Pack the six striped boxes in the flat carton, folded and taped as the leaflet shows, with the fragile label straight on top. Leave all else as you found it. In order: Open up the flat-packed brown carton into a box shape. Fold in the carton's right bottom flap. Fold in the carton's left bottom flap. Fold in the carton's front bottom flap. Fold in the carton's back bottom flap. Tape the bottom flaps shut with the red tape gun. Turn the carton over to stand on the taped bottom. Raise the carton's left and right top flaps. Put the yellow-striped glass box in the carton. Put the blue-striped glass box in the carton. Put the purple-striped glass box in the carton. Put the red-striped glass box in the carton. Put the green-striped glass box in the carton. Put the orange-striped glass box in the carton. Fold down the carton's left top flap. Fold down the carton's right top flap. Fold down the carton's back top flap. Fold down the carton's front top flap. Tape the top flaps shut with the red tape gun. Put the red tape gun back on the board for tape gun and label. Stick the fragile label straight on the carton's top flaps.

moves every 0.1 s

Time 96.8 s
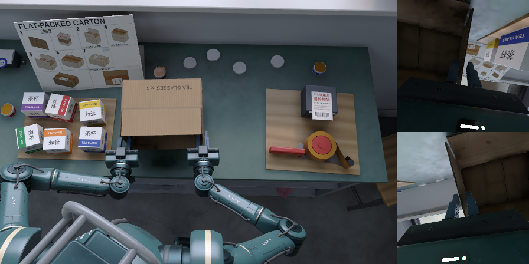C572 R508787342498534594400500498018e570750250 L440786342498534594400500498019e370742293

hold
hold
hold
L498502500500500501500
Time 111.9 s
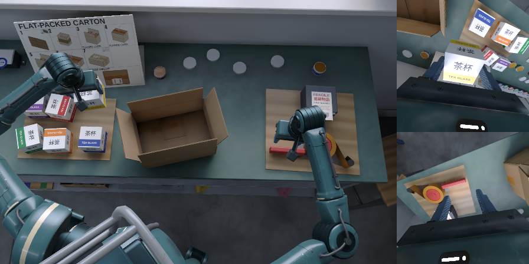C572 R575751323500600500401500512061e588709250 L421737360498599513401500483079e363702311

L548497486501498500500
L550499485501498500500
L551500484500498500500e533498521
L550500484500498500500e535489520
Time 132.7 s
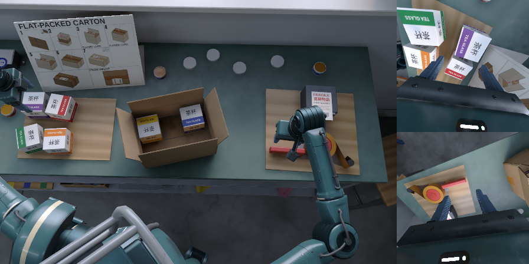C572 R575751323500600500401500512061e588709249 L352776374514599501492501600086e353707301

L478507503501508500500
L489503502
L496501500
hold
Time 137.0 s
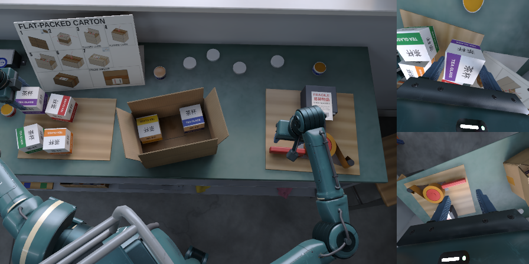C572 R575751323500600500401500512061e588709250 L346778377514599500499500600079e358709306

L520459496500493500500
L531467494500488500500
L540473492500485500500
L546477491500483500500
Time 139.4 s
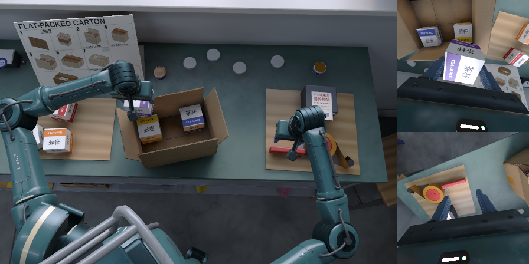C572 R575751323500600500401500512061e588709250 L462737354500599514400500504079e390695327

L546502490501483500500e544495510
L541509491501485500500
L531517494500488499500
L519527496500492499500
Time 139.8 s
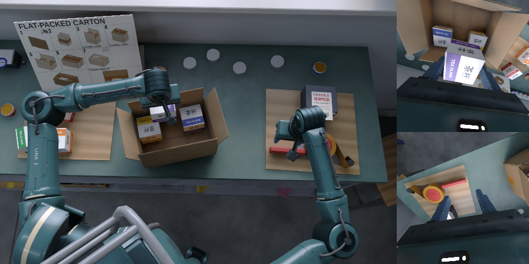C572 R575751323500600500401500512061e588710250 L479741351497599513402500481079e407695330

L508531498
L503526499
L500516500
L500507500
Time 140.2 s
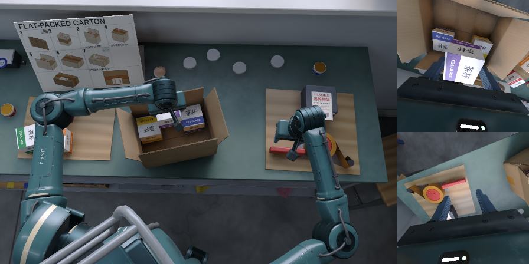C572 R575751323500600500401500512061e588710250 L482752350497599513402500478079e409701331

hold
hold
L500506501
L500515503
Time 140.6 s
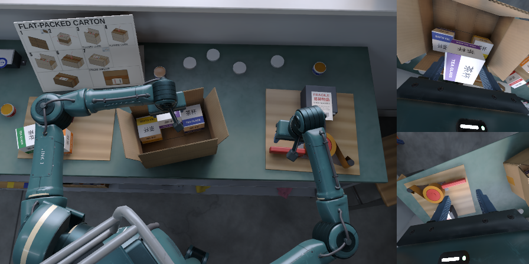C572 R575751323500600500401500512061e588710250 L482753350497599513402500479079e409702331

L499527506
L499536508499500499500e499515499
L500540507e502515499
L500538505
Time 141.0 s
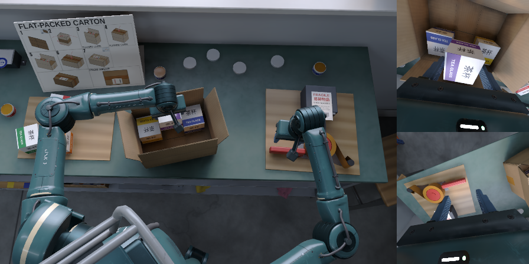C572 R575751323500600500401500512061e588709250 L481767353498599512402501478079e409708330

L500536502
L500533501
L503528500
L506523501
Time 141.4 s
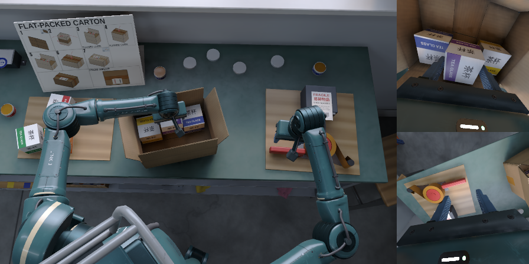C572 R575751323500600500401500512061e588709250 L482782354498599512402501478079e411715329

L511514502
L513507502
L512502502
L508500502
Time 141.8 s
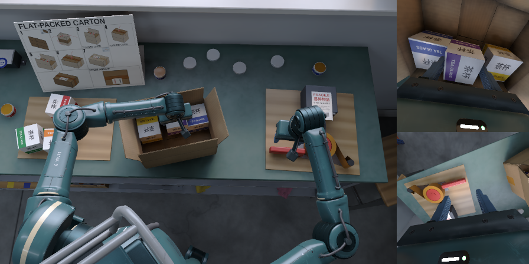C572 R575751323500600500401500512061e588709250 L486786355498599512402501478079e416718329

L503499501
L497499499
L493499498
L491499498
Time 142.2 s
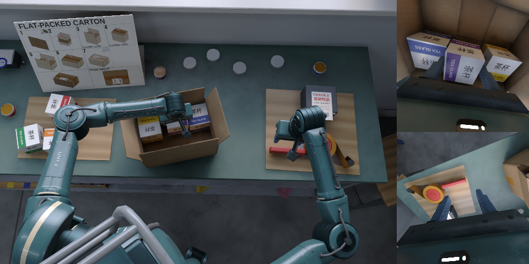C572 R575751323500600500401500512061e588709250 L486786355498599512402501478079e416718329

L492499499
L494500499
L496502499
L499504499
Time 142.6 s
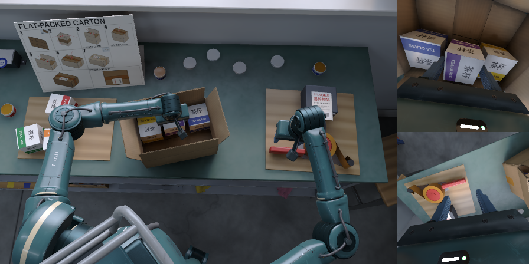C572 R575751323500600500401500512061e588709250 L483786354498599513402501478079e413718329

L500508500
L500511500
L499513500e502503499
L499513500e502503499
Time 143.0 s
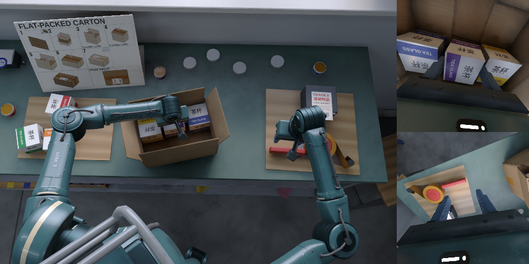C572 R575751323500600500401500512061e588709249 L483791354498599512402501478079e414719328

L500509500e501503499
L500506499e500504499
Le500501500
L500501500
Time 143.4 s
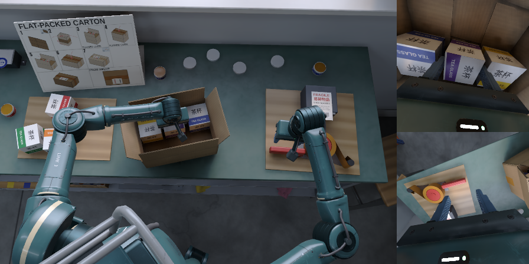C572 R575751323500600500401500512061e588709249 L483793354498599513402501478079e414721328

hold
hold
L500501500500500500507
hold
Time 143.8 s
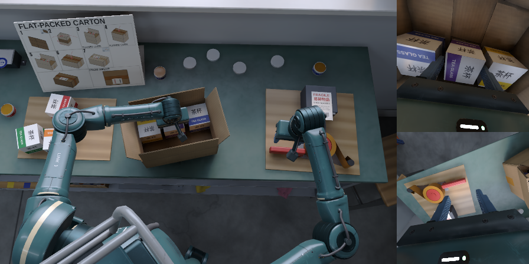C572 R575751323500600500401500512061e588709249 L483794354498599513402501478086e414720328

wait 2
L500498500
L500493500
L500483500
L500472499
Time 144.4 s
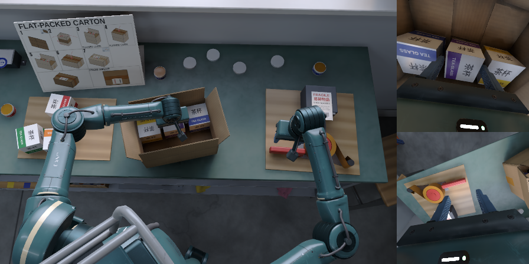C572 R575751323500600500401500512061e588709250 L483792354498599513402501478086e413719328

L500461498
L501454497e495477504
L501450497e497474504
L501448497e497474503
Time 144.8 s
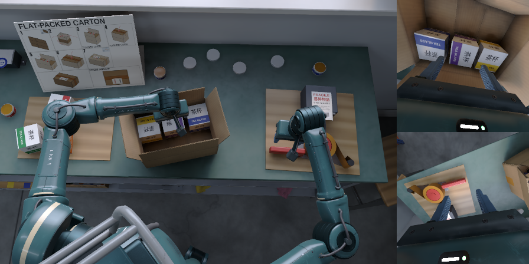C572 R575751323500600500401500512061e588709249 L483772353498599513402501478086e411710330

L496452498499500500500
L489460500498501500500
L476472503497502500500
L464485507495504501500
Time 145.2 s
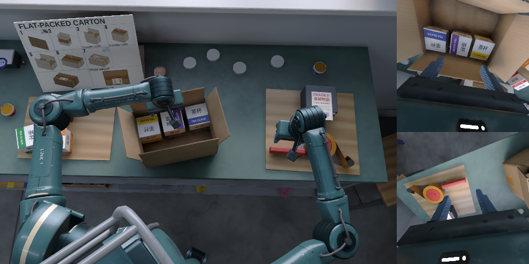C572 R575751323500600500401500512061e588709249 L478754353499599511402501480086e406703330

L455494510494505500500
L450499511493505500500
Re500500500 L448500511493505500500e461498489
L449500511493505500500
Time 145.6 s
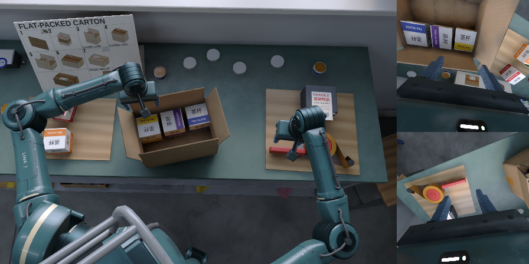C572 R575751323500600500401500512061e588709249 L458753357499600502401500488086e389702327

L449500511493505501500
L448500511493505501500
L448500510493505500500
L448500510493505500500
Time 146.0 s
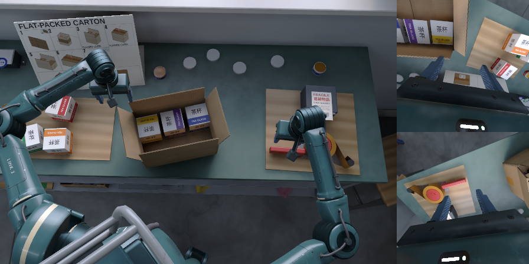C572 R575751323500600500401500512061e588709249 L435753362499600492400499495086e376702321

L449501511493505500500
L451503511494505500500
L450509510494505501500e487498492
L452516509494505501500
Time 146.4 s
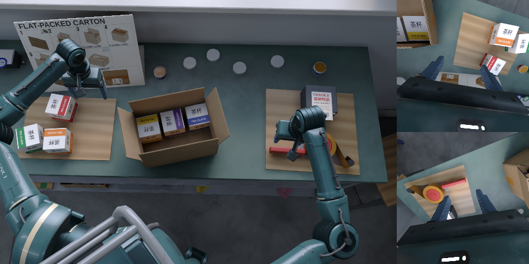C572 R575751323500600500401500512061e589709249 L413755366498598482400498503086e369703316

L455521509494505500500
L455525508494505500500
L456527508495505500500
L456527508495504500500
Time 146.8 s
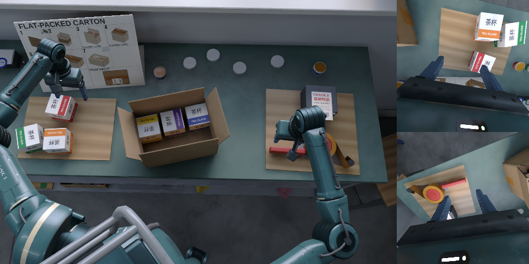C572 R575751323500600500401500512061e588710250 L394765370497597474401499510086e367706315

L456527508495504501500
L459525508495504501500
L467520506496504500500
L477515504497503500500
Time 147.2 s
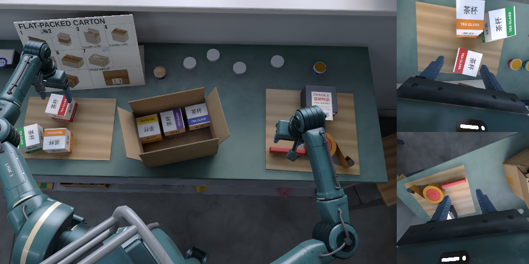C572 R575751323500600500401500512061e588710250 L377775373495594467401500516086e372710317

L487508503
L494503502500501501500
hold
hold
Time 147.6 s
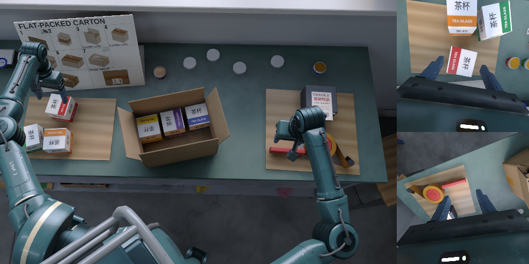C572 R575751323500600500401500512061e588710250 L373778374494594466402500518086e374711319

L501503501500500500514
L500508502
L500514504
L500518504
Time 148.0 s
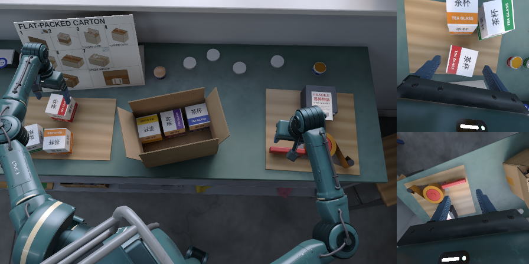C572 R575751323500600500401500512061e588710250 L373781375494594466402500518100e377713320

L500521504
L500521503501501500500
L500520502
L500517501
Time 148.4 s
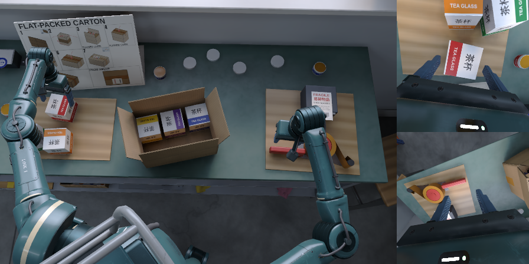C572 R575751323500600500401500512061e588710250 L373790376494594467402500519100e383718322

L500512500
L500507501
L500503500
hold
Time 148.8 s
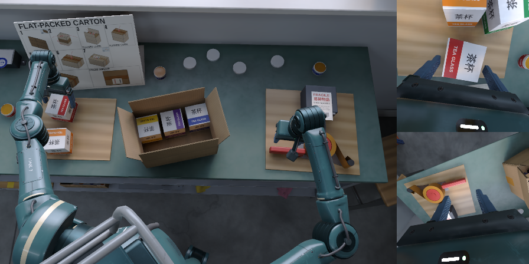C572 R575751323500600500401500512061e588710250 L373793376494594467402500519100e386720323

hold
hold
L500500501500500500497
hold
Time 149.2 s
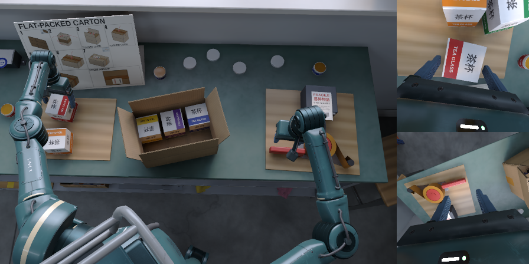C572 R575751323500600500401500512061e588710250 L373793376494594467402500518097e386720323

L500500500500500500497
hold
L500500500500500500497
hold
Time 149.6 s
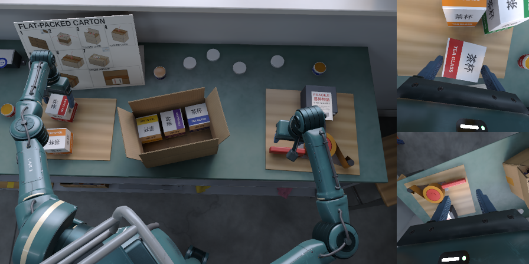C572 R575751323500600500401500512061e588710250 L373793376494594467402500519091e386720323

L500500500500500500497
hold
L500500500500500500497
hold
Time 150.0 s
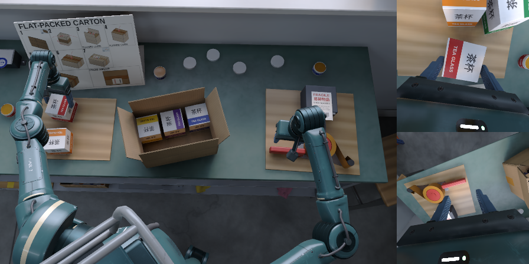C572 R575751323500600500401500512061e588710250 L373793376494594467402500519085e386720323

L500500500500500500497
hold
L500500500500500500497
hold
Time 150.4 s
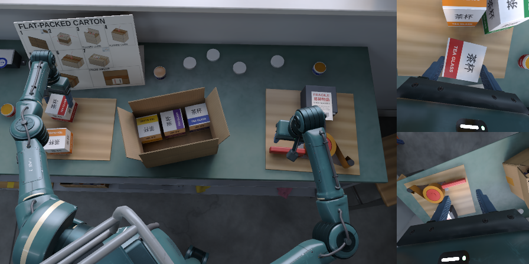C572 R575751323500600500401500512061e588710250 L373793376494594467402500519080e386720323

L500499500500500500497
L500493500
L500484500500500500497e489487499
L500469500
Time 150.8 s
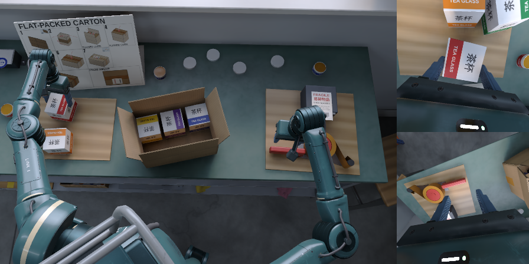C572 R575751323500600500401500512061e588709250 L373790376494594467402500519079e384718322

L501458499
L505454497500499500500
L511453495499498500500
L521457491499497500500
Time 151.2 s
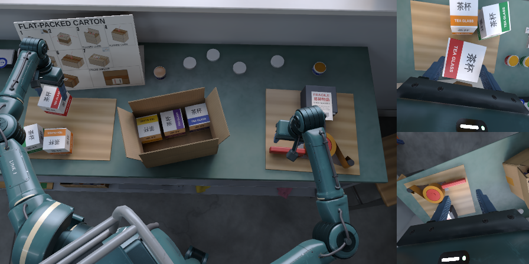C572 R575751323500600500401500512061e588709250 L375772375494594467402500517079e374708319

L530463488500496500500
L536467485500496500500
L538468484500496500500
L541468484500495500500e496488498
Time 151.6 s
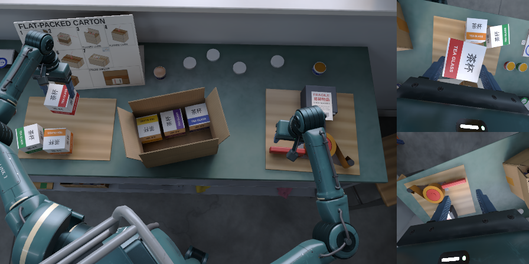C572 R575751323500600500401500512061e588709249 L390756369496594467401500512079e369703316

L541468484499495500500
L540469484499495499500
L541470484500495499500e506488504
L542473483500495500500e506485503
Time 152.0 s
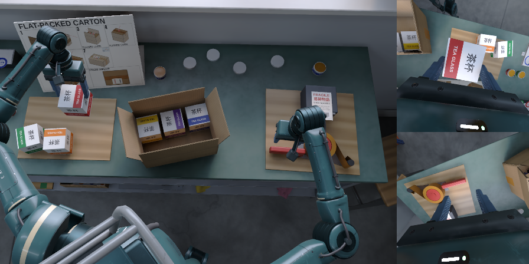C572 R575751323500600500401500512061e588709249 L407743362498594466400500504079e369699316

L544478482500495500500e510484506
L547487482499494500500e512487506
L548494482499494500500e514494508
L549498480500494500500e517497510
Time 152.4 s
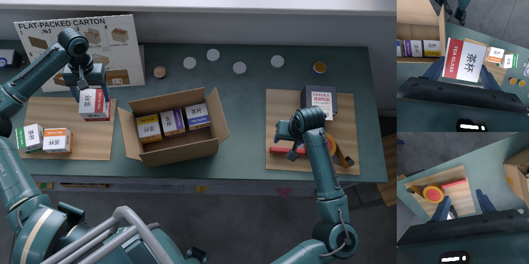C572 R575751323500600500401500512061e588709250 L424737355500594466400499497079e374693319

L549500480500494499500e518498510
L550500480500494499500e520498510
L550499480500494500500
L550500480500494500500
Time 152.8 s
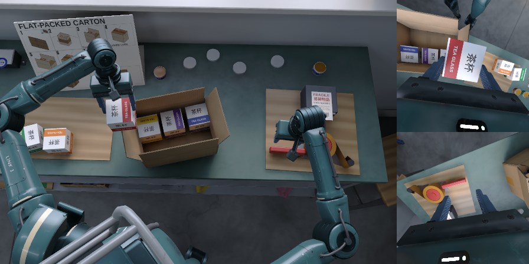C572 R575751323500600500401500512061e588709250 L448737346504594466401500488079e383692324

L549501480500494500500
L544506482500495500500
L536513485500496499500
L525523490500497499500e513507504
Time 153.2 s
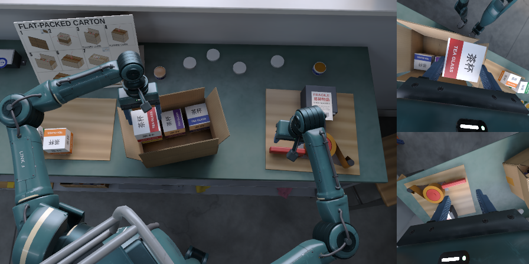C572 R575751323500600500401500512061e588709250 L467739338506594466402500480079e394694328

L513531495e509509503
L504529498500499500500
L501520500
L500510500
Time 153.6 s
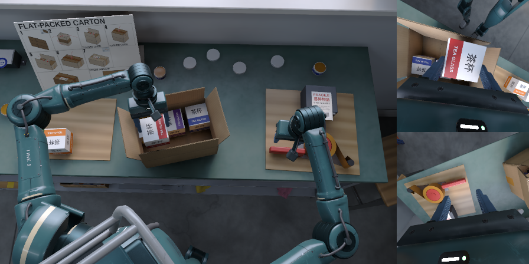C572 R575751323500600500401500512061e588709250 L471751336507594466402500478079e396698329

L500503500
hold
hold
L500506499
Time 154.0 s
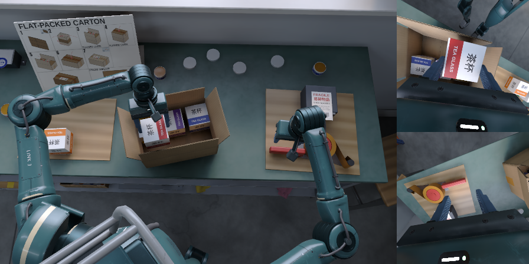C572 R575751323500600500401500512061e588709250 L471752336507594467402500478079e396698329

L501514497
L503526494
L504534492
L504538492
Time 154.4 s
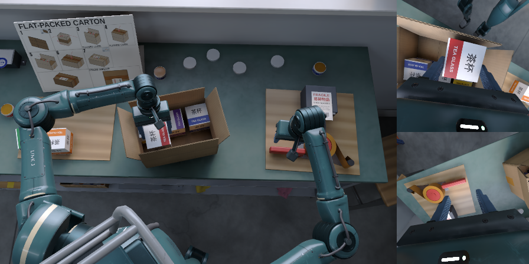C572 R575751323500600500401500512061e588709250 L472764334507594466402500478079e397703329

L503538495
L501536498e505514500
L500532499e505511500
L500531499
